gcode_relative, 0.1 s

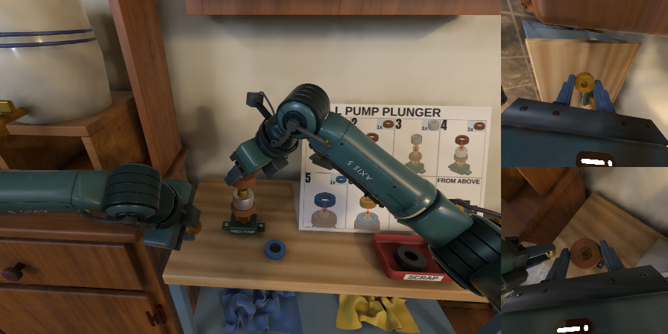R 528 47 161, 39 47 -79, 76 -65 0, 56. L 459 148 72, 52 -10 -85, 84 -11 53, 35. Base. Camera 118 5 443, 84 5 -54, 6 -100 0

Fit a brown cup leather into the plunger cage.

T1 G91 G1 X0.1 Y0.1 Z-0.5 A0.0 B0.0 C0.0 S46.2
T2 G91 G1 X0.0 Y0.0 Z0.0 A0.0 B0.0 C0.0 S0.0
